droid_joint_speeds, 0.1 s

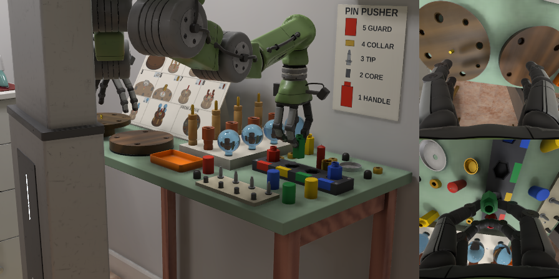R joints -25 -21 78 44 137 124 -42, 451 -27 86, 1 1 -100, -92 -39 -1, 21, tips 18 -18 145, 18 19 145, -18 5 140, -18 -5 140. L joints 69 -36 68 81 60 -148 101, 194 494 110, 0 0 -100, 34 -94 0, 126, tips 18 74 147, 18 -74 147, -18 -74 147, -18 74 147. Torso joints 751. Base. Camera -422 -1125 448, 49 84 -25, 86 -50 0

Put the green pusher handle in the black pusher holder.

[0.35, -0.41, 0.19, 0.14, 0.10, -0.15, -1.02, 0.95, 0.000, 0.000, 0.000, 0.000, 0.000, 0.000, 0.000, 0.000, 0.000, 0.000, 0.000, 0.000, 0.01, 0.00, 0.00, 0.00, 0.00, 0.00, 0.00, 0.00, 0.000, 0.000, 0.000, 0.000, 0.000, 0.000, 0.000, 0.000, 0.000, 0.000, 0.000, 0.000, 0.000, 0.000, 0.000, 0.00]
